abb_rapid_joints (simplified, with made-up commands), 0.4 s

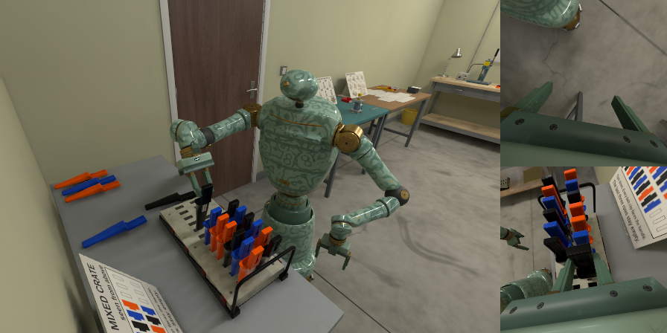R joints 90 19 -43 66 -137 109 -68, 672 -87 1022, 21 56 -80, 95 -32 2, 35. L joints 9 55 -32 116 70 -94 68, 339 327 627, 0 0 -100, 0 100 0, 110. Torso joints 228. Base. Camera 1199 371 1515, -76 -42 -49, -51 86 6
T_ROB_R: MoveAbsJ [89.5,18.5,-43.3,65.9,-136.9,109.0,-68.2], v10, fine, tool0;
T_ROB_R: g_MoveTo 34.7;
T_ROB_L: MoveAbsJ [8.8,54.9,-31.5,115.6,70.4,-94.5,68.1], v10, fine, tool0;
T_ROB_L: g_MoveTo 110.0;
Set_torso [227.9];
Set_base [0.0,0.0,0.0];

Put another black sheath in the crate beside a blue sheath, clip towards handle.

T_ROB_R: MoveAbsJ [88.6,18.3,-42.3,66.3,-136.8,107.9,-66.3], v10, fine, tool0;
T_ROB_R: g_MoveTo 24.9;
